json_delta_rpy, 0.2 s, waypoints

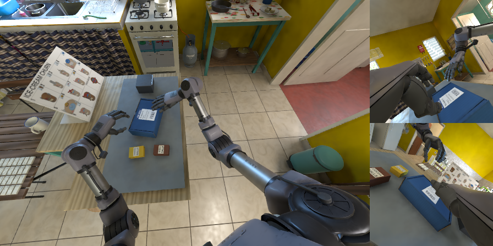R 623 -168 108, 8 18 -98, 39 90 20, 25, tips 56 104 74, 30 142 98, 5 146 109, -20 143 99, -44 122 85. L 616 73 188, 28 -57 -77, -51 59 -63, 48, tips 15 -15 124, 23 -79 125, 5 -79 125, -14 -78 122, -35 -79 110. Base. Camera 215 -33 725, 41 -24 -88, -51 -86 0

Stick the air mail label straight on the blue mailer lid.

{"right": {"position": {"x": 22.1, "y": -16.0, "z": 32.6}, "rotation": {"roll": -0.2, "pitch": 0.2, "yaw": 0.0}, "grip": 0.29, "thumb": {"thumb_x": -0.2, "thumb_y": 0.1, "thumb_z": 0.0}, "index": {"index_x": -0.2, "index_y": 1.2, "index_z": -0.7}, "middle": {"middle_x": 0.0, "middle_y": 5.9, "middle_z": -6.1}, "ring": {"ring_x": -0.1, "ring_y": 1.5, "ring_z": -1.3}, "little": {"little_x": 0.3, "little_y": -0.3, "little_z": 0.4}}, "left": {"position": {"x": 0.1, "y": 0.0, "z": 9.1}, "rotation": {"roll": -0.2, "pitch": 0.2, "yaw": 0.1}, "grip": 0.52, "thumb": {"thumb_x": 0.1, "thumb_y": 0.8, "thumb_z": 0.0}, "index": {"index_x": 0.1, "index_y": -0.6, "index_z": 0.0}, "middle": {"middle_x": 0.0, "middle_y": -0.5, "middle_z": 0.0}, "ring": {"ring_x": -0.2, "ring_y": -0.7, "ring_z": 0.0}, "little": {"little_x": 0.0, "little_y": -0.6, "little_z": 0.0}}, "base": {"forward": -0.3, "left": 1.0, "turn_left": 0.0}}
